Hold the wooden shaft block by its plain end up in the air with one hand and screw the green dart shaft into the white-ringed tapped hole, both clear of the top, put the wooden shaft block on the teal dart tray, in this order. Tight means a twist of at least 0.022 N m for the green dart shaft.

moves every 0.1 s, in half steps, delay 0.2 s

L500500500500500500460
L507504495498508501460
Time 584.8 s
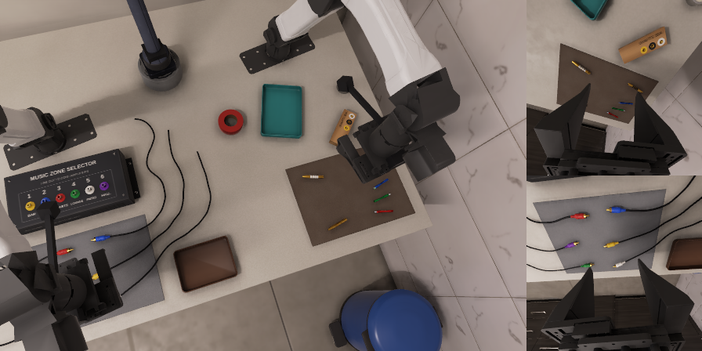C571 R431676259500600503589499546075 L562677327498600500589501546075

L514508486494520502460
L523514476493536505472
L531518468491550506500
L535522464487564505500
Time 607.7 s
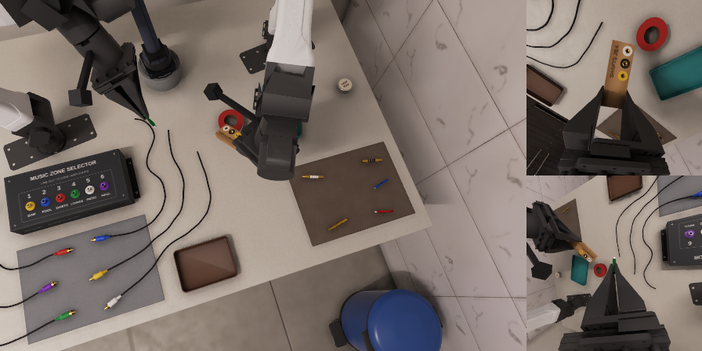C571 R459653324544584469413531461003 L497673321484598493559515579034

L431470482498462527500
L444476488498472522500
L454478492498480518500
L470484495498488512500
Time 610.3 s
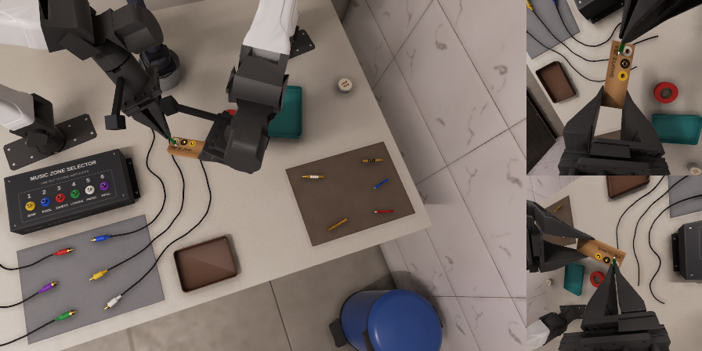C571 R467666320542585468413529461003 L482668316467594487526522594034

R500524496 L493506505513508533500
R500524496 L495502509514508535500
R503522497 L496498510514508535500
R503522497 L495496509514506535500
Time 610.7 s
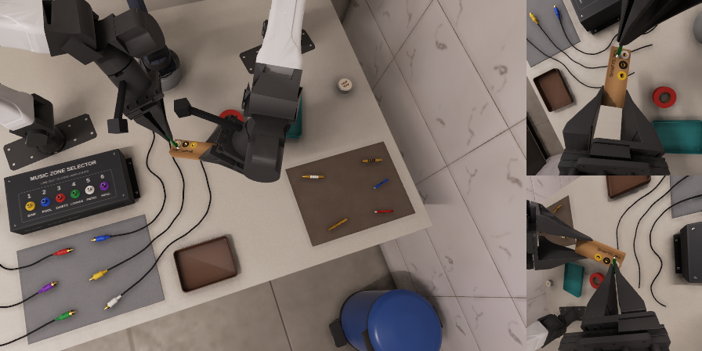C571 R468668320542585468413529461003 L482669316451587494526521594034

R504522494 L494494502511506534500
R504522494 L495490498509506533500
R505520496 L495486498508506531500
R503518497 L493484499506504526500
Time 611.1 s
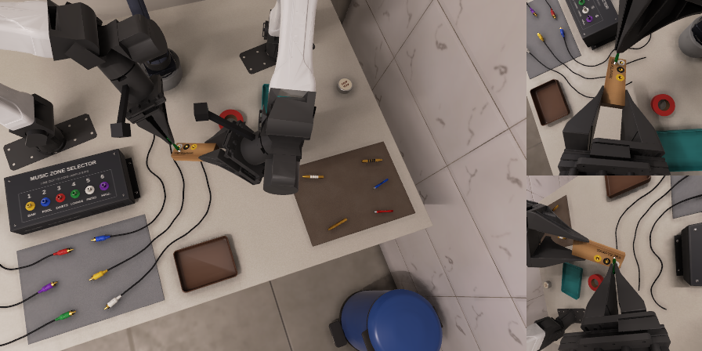C571 R468670319542585468412529461003 L482669316435576501526521594034

R502514499 L495486498503504518500
R503512501 L495488498
hold
hold
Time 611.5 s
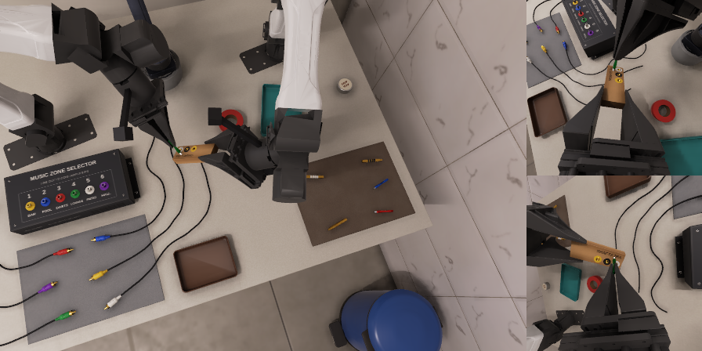C571 R469671318542585468412529461003 L481668317427568506527521594034

hold
R497504508502498495500 L499496498502500506490
R493500514504496490500 L502500499503500503500
R492502518505496485500 L502500499
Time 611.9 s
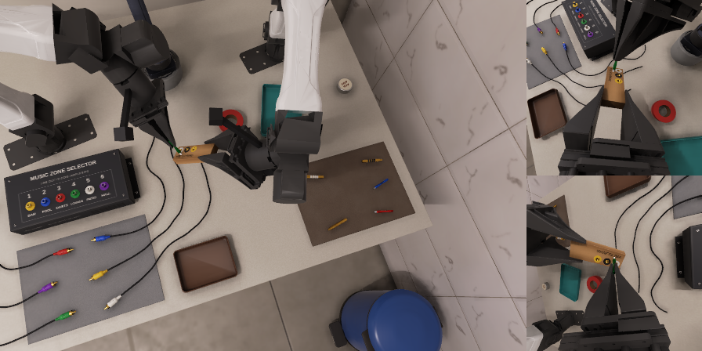C571 R469671319543585468413529461003 L481668317427568506527521594034

R497504520507496484500
R500504515504496490500
hold
hold
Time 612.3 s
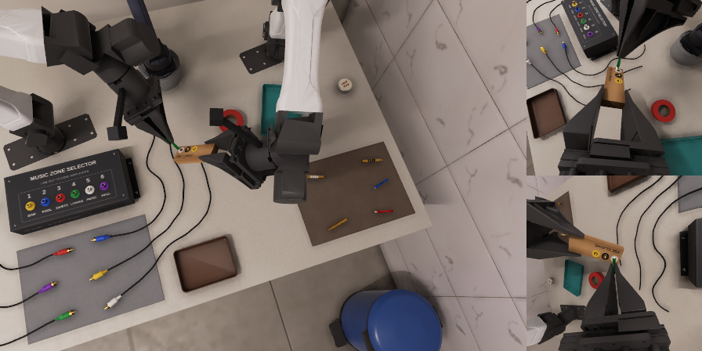C571 R467672321549582472416536460003 L482668317427568506527520594034

hold
hold
R501502502 L500500500501500502500
R503502501500500500500
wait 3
R505500502498494501500
R508500503494488502500 L502500499503498501500
R507506506495490504500
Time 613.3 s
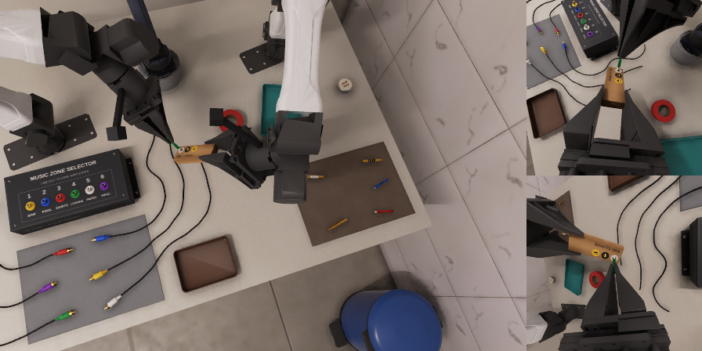C571 R467672321549582471416536459003 L482668317427568506527521594033

R504514505496494506500
R503518501499498507500
R503516501
R503516503500498504500
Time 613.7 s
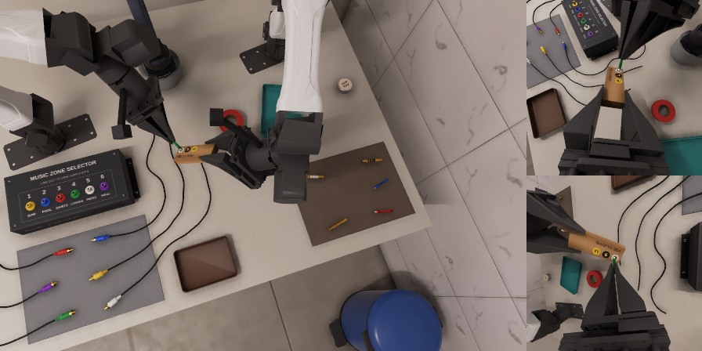C571 R468673321548583471417532455003 L482669317427568506527520594033

R501516504499498507500 L499500498
hold
hold
hold
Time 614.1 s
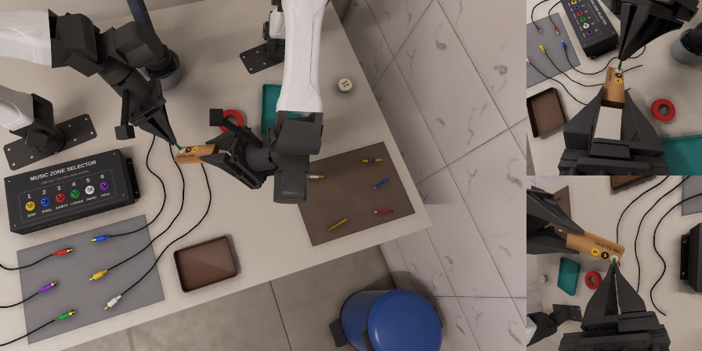C571 R468674321547583470416530454003 L482669316428569506527520594033

R501510502507506497500
R502508499513516490500
R508506503519526484500
R511504506525538481500
R510504503539566474500
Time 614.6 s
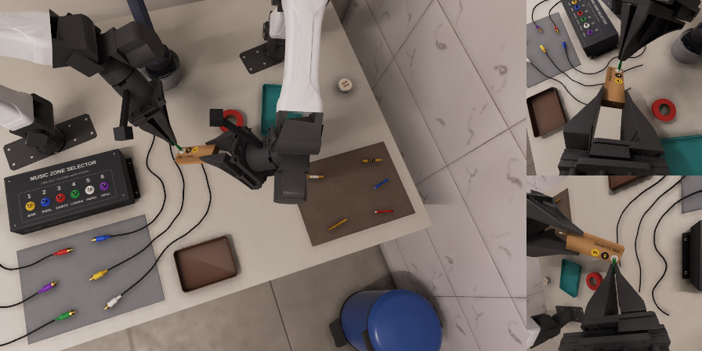C571 R468674321548583470415536462003 L482669316428569506527520594033

R504504500553590466500
R501504502562602462500
R498508505564604462500
R499508507564604462500
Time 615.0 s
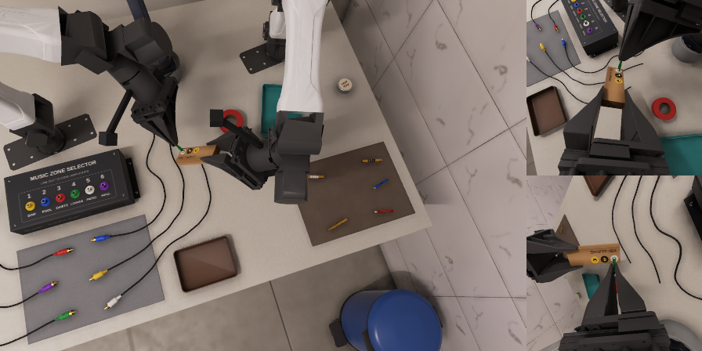C571 R469674320549581469419556516003 L482669316428570506527520594033

R499508507566604461500
R499502509567602458500
R499496509568604456500
R497498510567604458500
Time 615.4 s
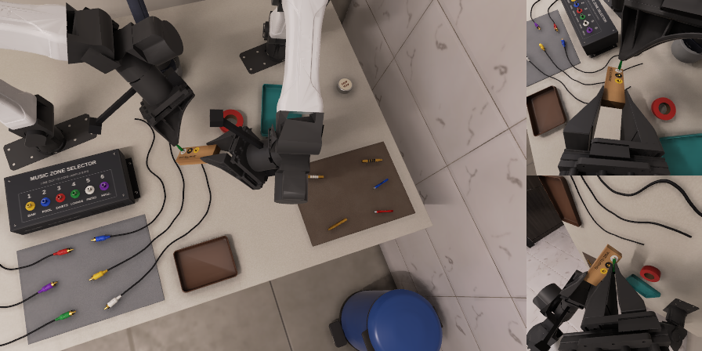C571 R468675321551580468472550582003 L482669317429570506527520594033

R495502509566604461500
R497502508566604461500
R499500507565602459500
R502498506567604456500
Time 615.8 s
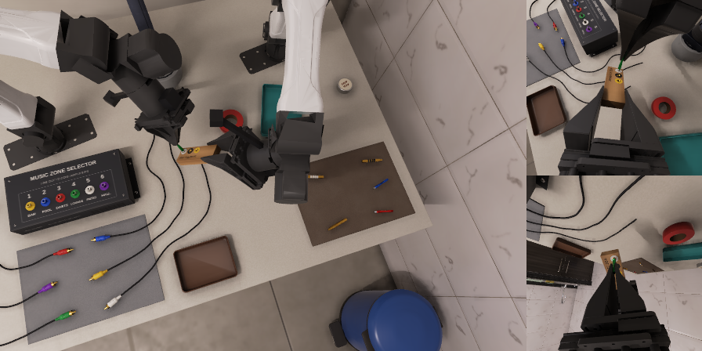C571 R468675321549580466547509588003 L482670317429570506527520594033

R504496505566604454500
R505494502564606455500
R505494502562604456500
R508494503554588461500
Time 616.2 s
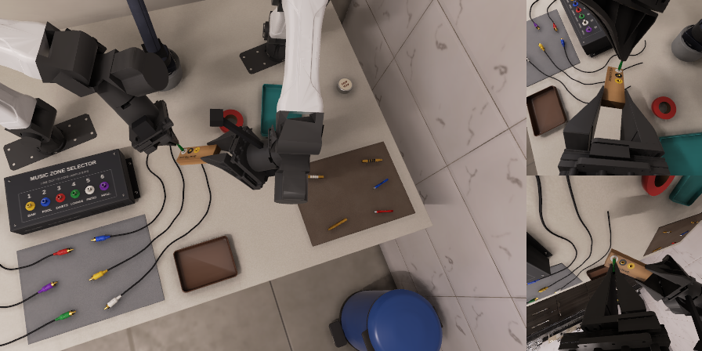C571 R468675322548581466587462531003 L482670317429570506528521594033

R506492504543568468500
R504486500523542478500
R502480499510520487500
R501478502
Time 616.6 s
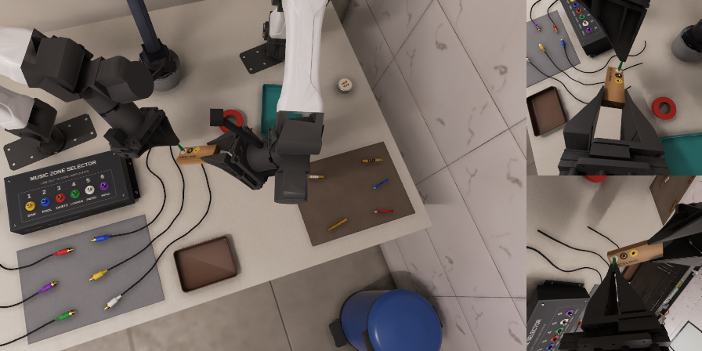C571 R468675322546582467576444468003 L482669317428570506528521594033

R501478502
hold
R503480503
hold
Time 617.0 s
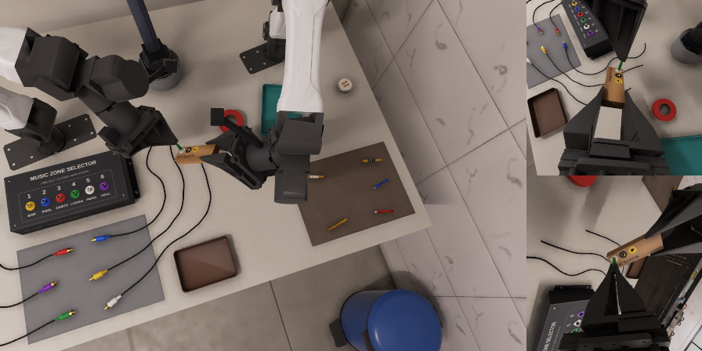C571 R468674322546582467574443463003 L482669317427568506527521594033

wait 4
R505482502498500494514
hold
hold
hold
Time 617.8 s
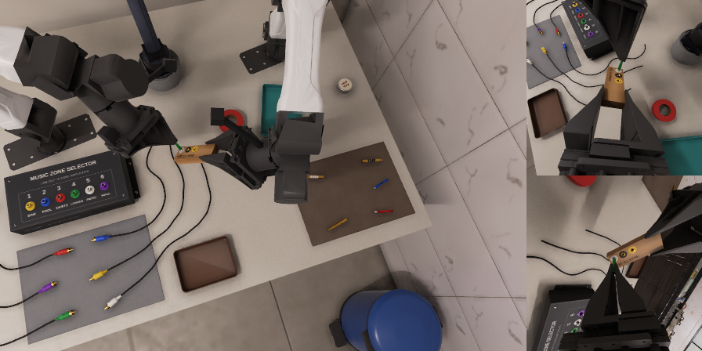C571 R468674322546582466574443464016 L482668317427568506527521594033

R506486500496486500500
R510494498488458509500
R507500497474430521500
R504504494454410531500
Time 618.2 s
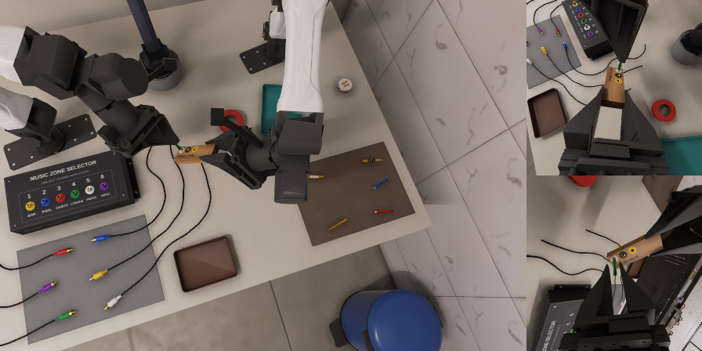C571 R467673322547582468577444470017 L482668317427568506527521594033

R502502495443398536500
R502498495439394537500
R501496497438394538500
R502496499438394538500
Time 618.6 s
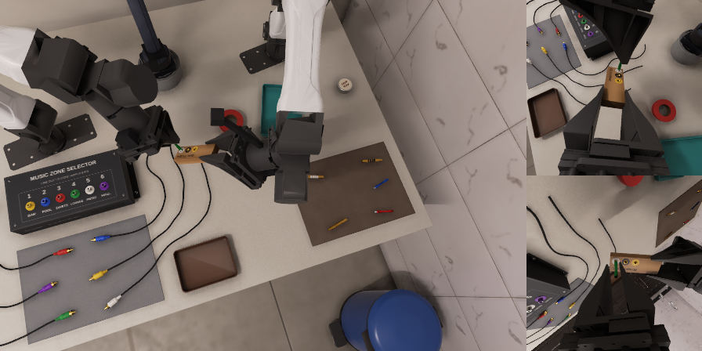C571 R467675322547583471586464537017 L482668317427568506527521594033

R503496497438396538500
R503496497438396540500
R503498497436396540500
R504502499436396540500
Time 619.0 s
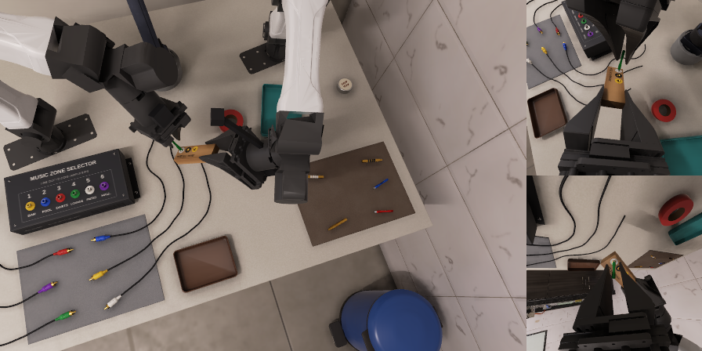C571 R468675321548583470540509591017 L482668317427568506527521594033

R504500499438396538500
R502496499437396536500
R500496500438396538500
R501494502436396538500
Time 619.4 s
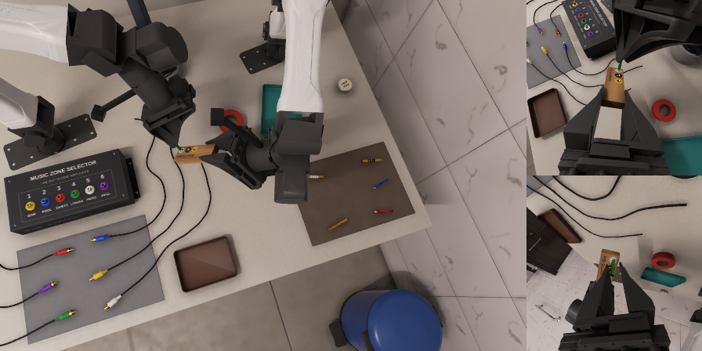C571 R468674321548582469467549581017 L482668317427568506527521594033

R503494501438396538500
R501496502438396538500
R503496501442406534500
R502498499451420528500
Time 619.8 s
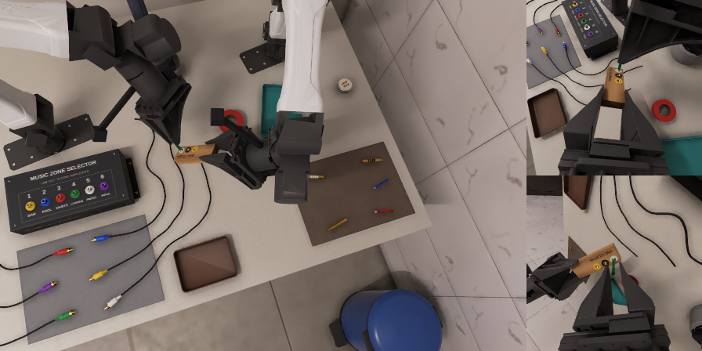C571 R468674321547582469416553513017 L482668317427568506527521594033

R501498497467446520500
R499498498484474509500
hold
R499500498
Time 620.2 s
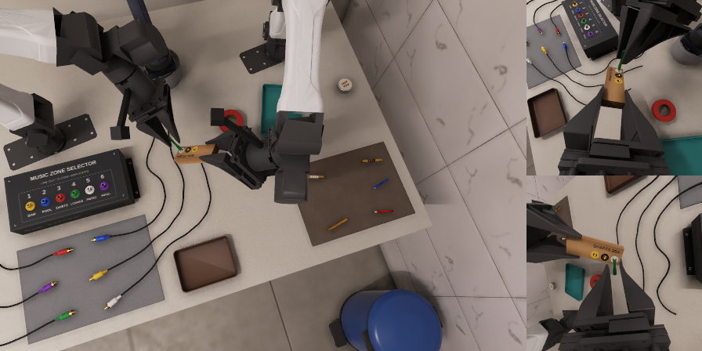C571 R469673321547582468415533459017 L482668317427568506527521594033

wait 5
R502502499515522490482
R504504499532550479500
R504502499548578470500
R499502498556594467500
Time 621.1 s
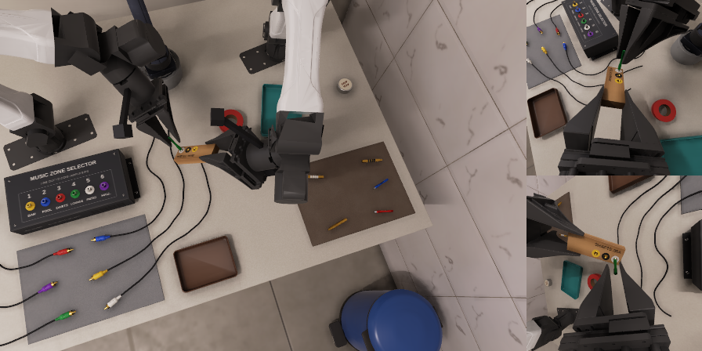C571 R468674321547582468413538468004 L482668317427568506527521594033

R497504499561602465500
R496506500562604462500
R494506500563604464500
R494504500563604464500
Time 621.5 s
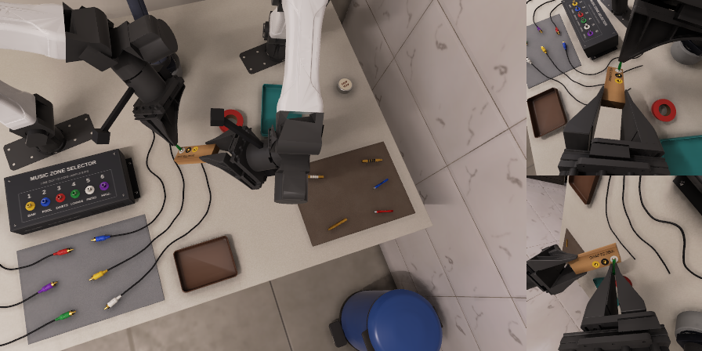C571 R468674320548582469428557539004 L482669317427568506527521594033

R493500503565604463500
R493494505566604461500
R491498506567604463500
R490502508565604463500
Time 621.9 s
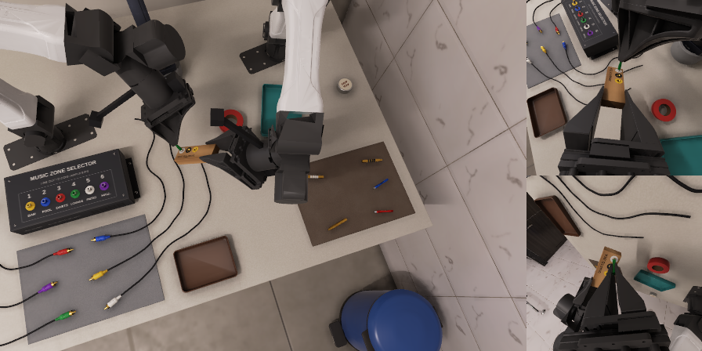C571 R468674320549582470491539592004 L482669317427569506527521594033

R493502509567604463500
R493500509567602463500
R495498509567602463500
R497498508565602463500
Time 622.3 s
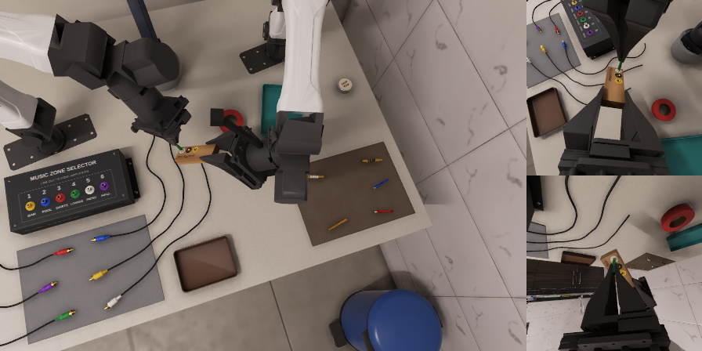C571 R468674321549582470561492579004 L482669317428569506527521594033

R499498509565602463500
R499496509564600462500
R500496506556586467500
R500496506540564476514
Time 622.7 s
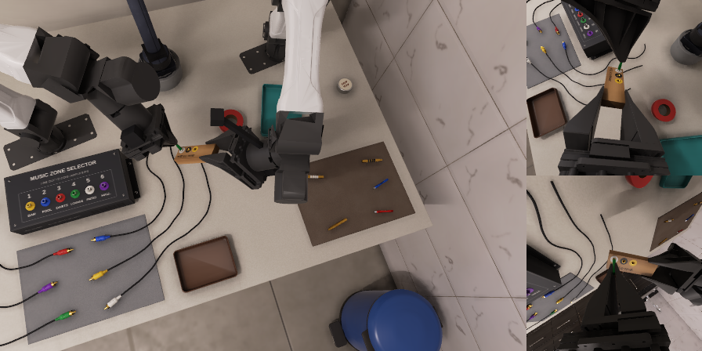C571 R468674321548582471587452510004 L482669317427568506527521594033

R500500504511516496500
R496504501484466515500
R496506501460426529500
R500500500447406534500
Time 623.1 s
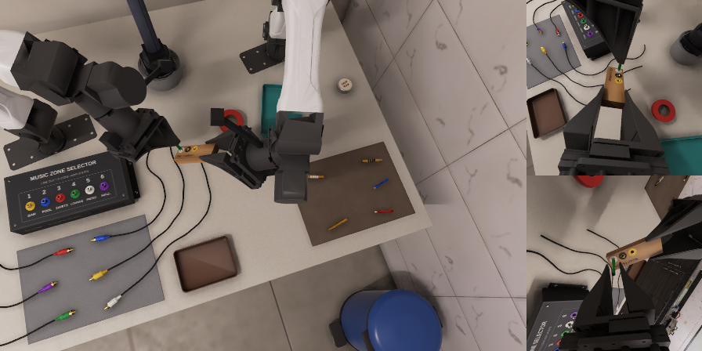C571 R467674322548583471580445476018 L482668317427568506527521594033

R501496497441398534500
R501496497439394535500
R501498497438394538500
R500496496438394538500
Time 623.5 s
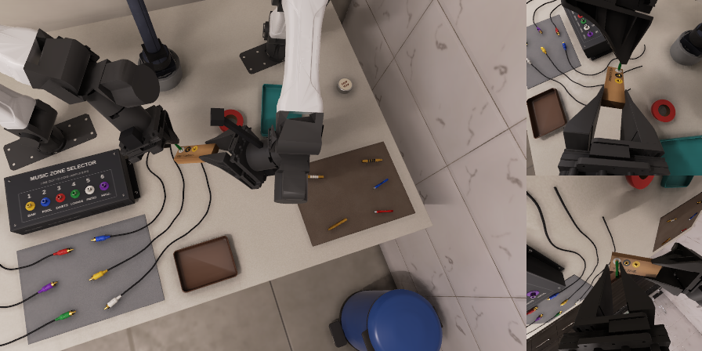C571 R467675322548583472583468546018 L482668317427568506527521594033

R500496496436394540500
R502496495436396538500
R506500498438396538500
R506502498438396538500
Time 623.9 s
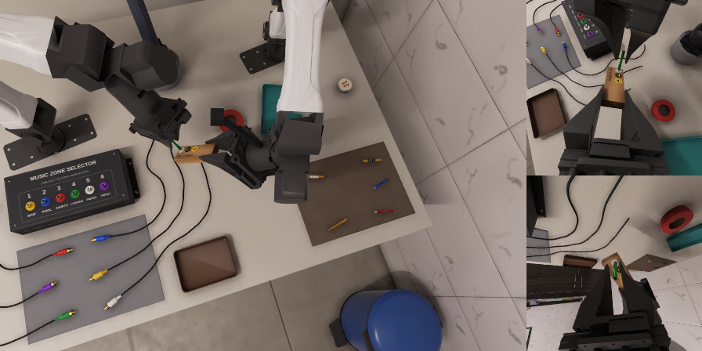C571 R467675321548583471531515594018 L482668317427568506527521594033

R506496498437396536500
R504492499436398534500
R502494499435396537500
R503494501435396537500
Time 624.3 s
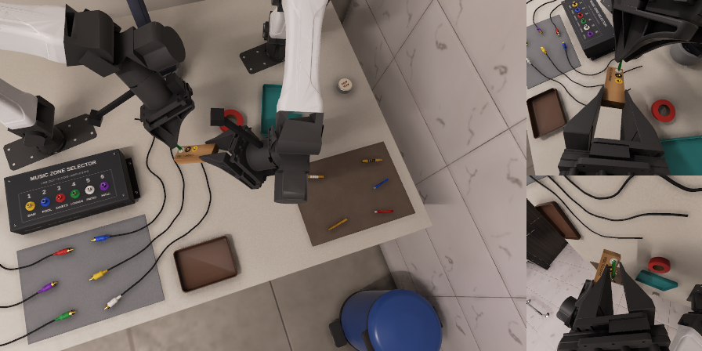C571 R468674320548582470458552575018 L482668317427568506527521594033

R504494500437398536500
R505494502441402534500
R504496500448414531500
R504500499461436522482
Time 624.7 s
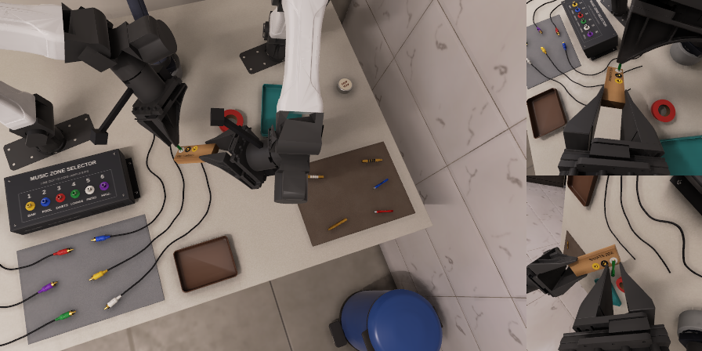C571 R468674320548582469414551503018 L482668317427568506527521594033

R502502499490484506500
R499504503518532491500
R497504499542572475500
R497506497554594468500
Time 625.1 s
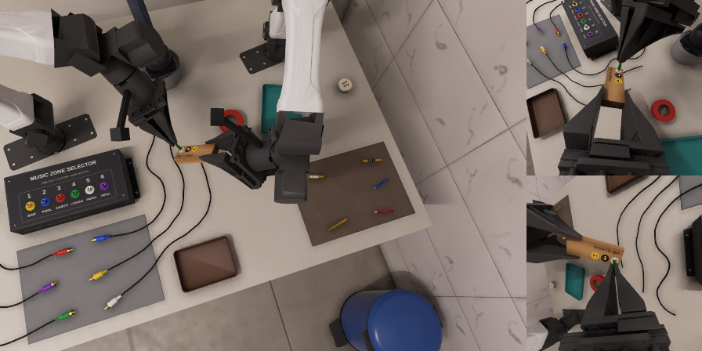C571 R469674321548582469413539469003 L482668317427568506527521594033

R496506500561602465500
R494508502563604464500
R495506504563604464500
R495504504565604463500
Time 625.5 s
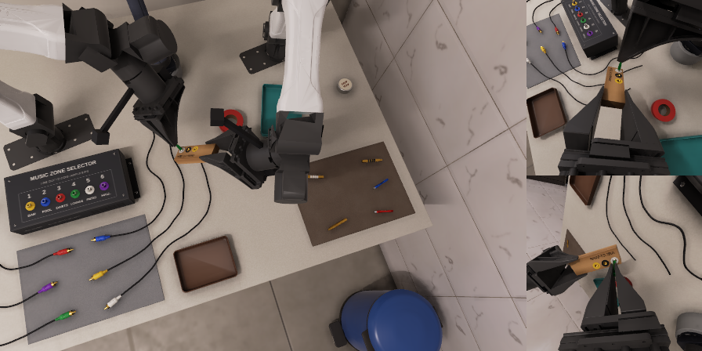C571 R468674320548582469428557539003 L482669317427568506527520594033

R494498507564602462500
R494492507566604461500
R492492507566602461500 L499498498503498503500
R493496509566602461500
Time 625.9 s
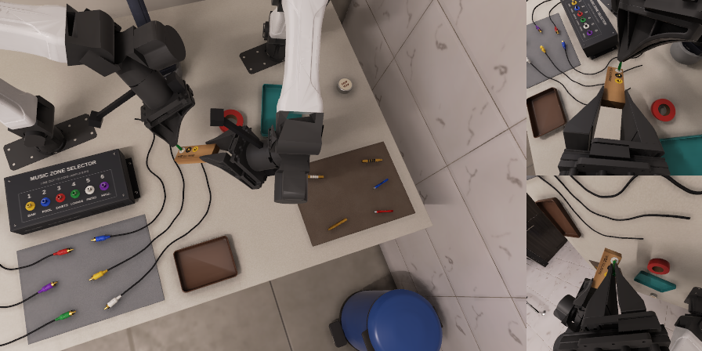C571 R468674320548582469492540591003 L482669317427569506527520594033

R495496509566604461500
R499496507564602462500
R500496506564604462500
R502496506564604462500
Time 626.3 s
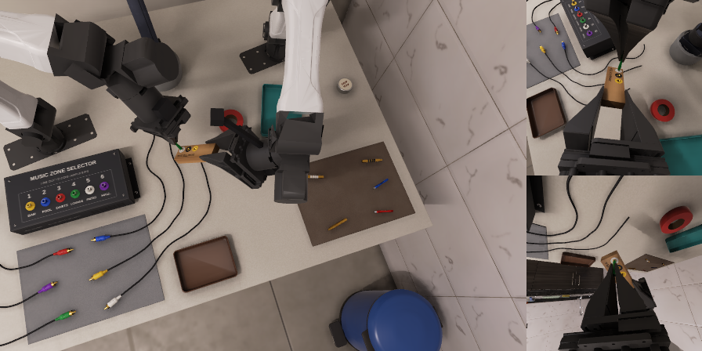C571 R467674321549582471561492579003 L482668317427568506527520594033

R501496504564604462500
R501496504562600462500
R501496504553588466500
R501496502537566474514
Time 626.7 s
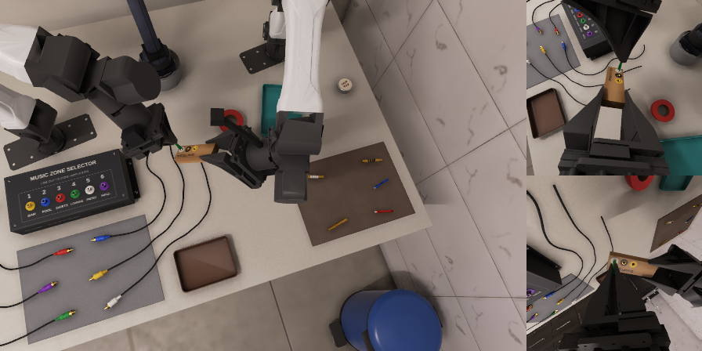C571 R468674322548583472587452510003 L482668317427568506527520594033

R499500498511516496500
R499504498483466516500
R498504501457426528500
R501498497444406533500
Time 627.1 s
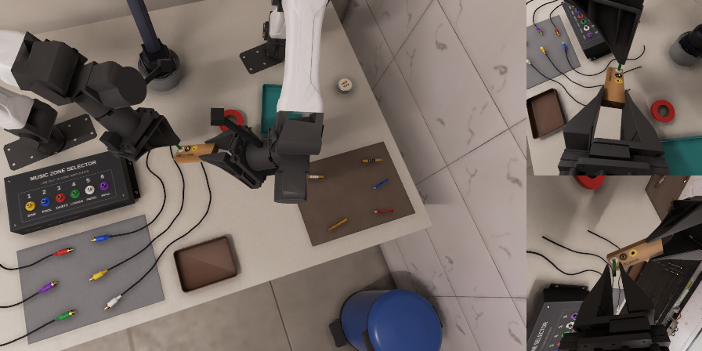C571 R468674322548583472580445476017 L482668317427568506527520594033

R500496494439398535500
R500498496439396537500
R499498496438394538500
R500496496438394538500
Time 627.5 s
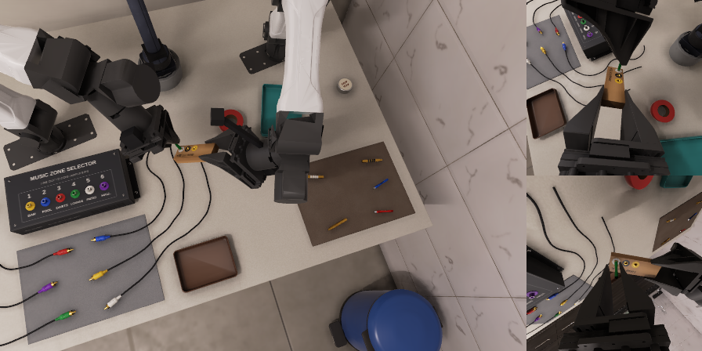C571 R467675322548583471583468546017 L482668317427568506527520594033

R500496496438394538500
R503498497436394540500
R503502497436396540500
R505502496438396538500
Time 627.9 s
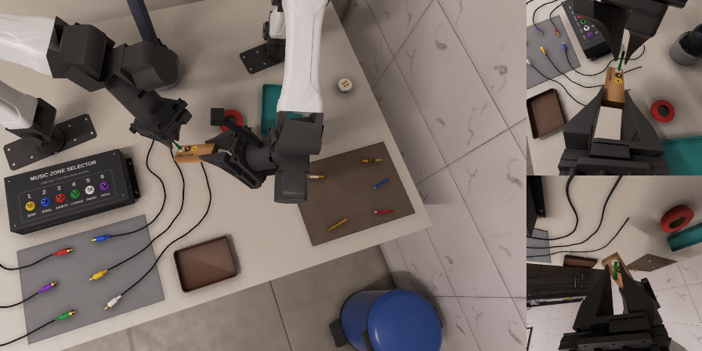C571 R467675321548583471531515594017 L482668317427568506527520594033

R505496496437398536500
R504494499436396534500
R501496502437398536500
R501496502435398537500
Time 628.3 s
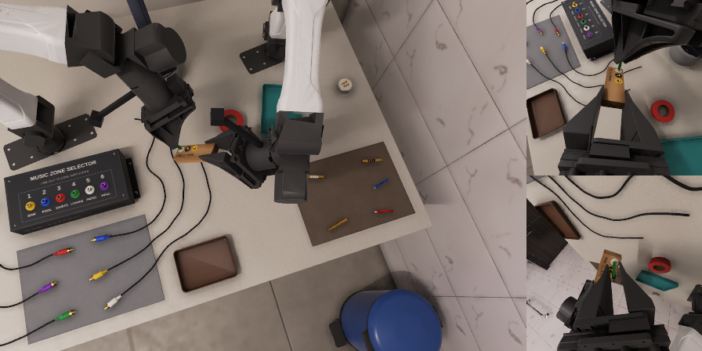C571 R468674320548582469458552574017 L482668317427568506526520594033

R503494501435396537500
R503494501439400535500
R504496499448414531500
R504498499460432524500
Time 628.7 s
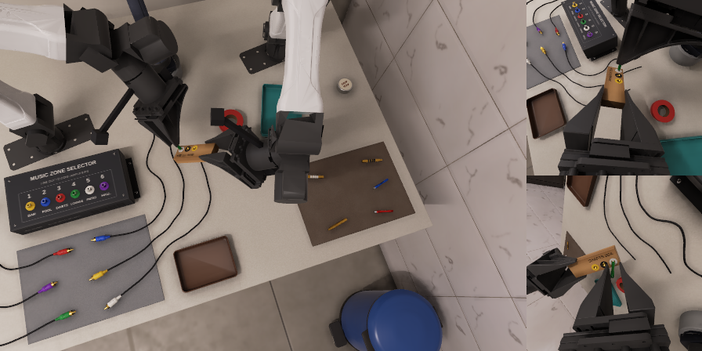C571 R468674320548582469414551502017 L482668317427568506527520594033

R502498499475460514500
R500500500491484504500
hold
hold
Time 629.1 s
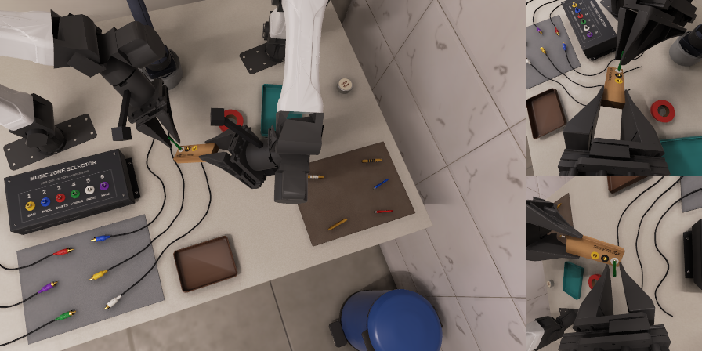C571 R469674320548582469416534458017 L482668317427568506527520594033

R498502501516524491482
R498506501533550485500
R500504500549578476500
R496506501557594471500
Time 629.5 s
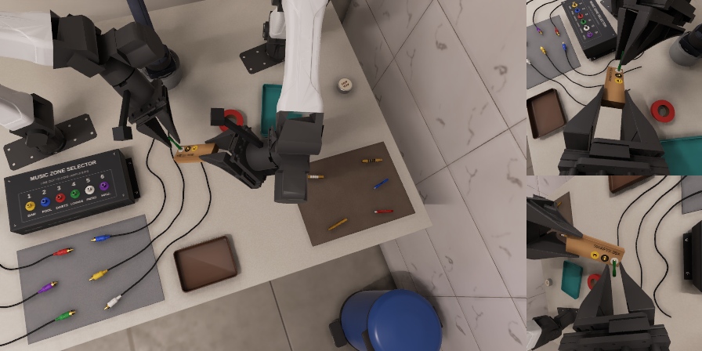C571 R469674320548582469414539468004 L482668317427568506526520594033

R494504502562602467500
R495506504563604464500
R494506507564604466500
R494504507564604466500
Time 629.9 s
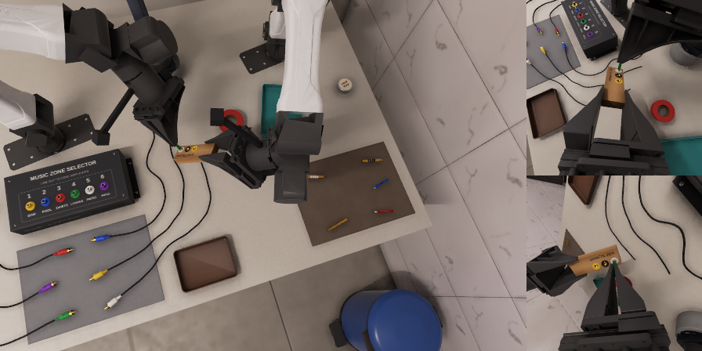C571 R468674320548582469428556540003 L482668317427568506527520594033

R494496507567604463500
R495490509566604461500
R493494509567604463500
R493498509565602463500
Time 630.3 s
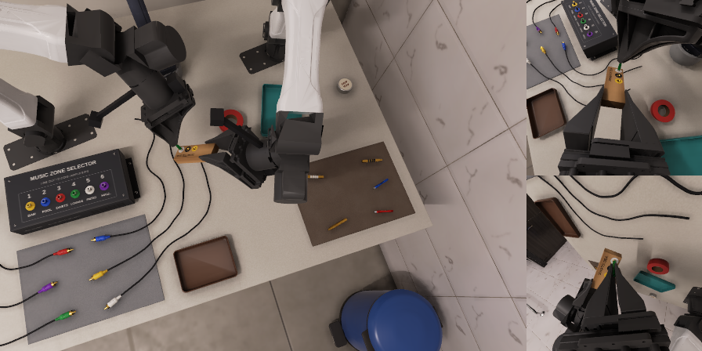C571 R468674320548583470491538592003 L482668317427568506527520594033

R495496509567602463500
R497496508566604461500
R499494507565604463500
R500494506565604463500
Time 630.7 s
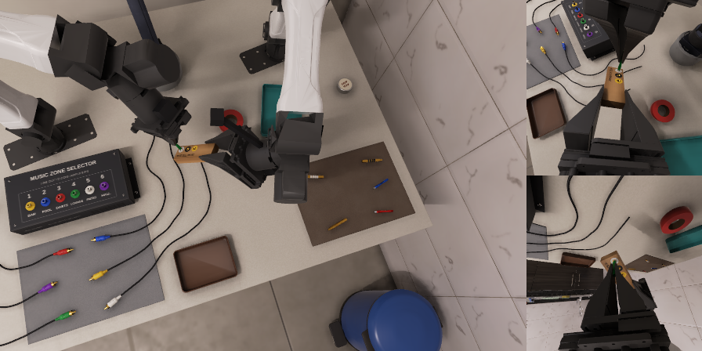C571 R467674321548583472560492579003 L482668317427568506526520594033

R500494506565604463500 L501502497
R502492506562602462500
R502494506554590468500
R501494504540566476514
